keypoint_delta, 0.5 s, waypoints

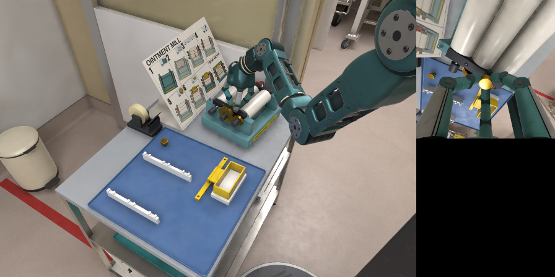R 98 666 813, -9 100 0, 81 7 -58, 22, tips 0 -19 152, 17 10 152, -17 10 152. Base. Camera 825, 0 72 70, 100 0 0

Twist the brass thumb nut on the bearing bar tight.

R500500499481498481518502522t500494501i504502500m494503501 B500500500
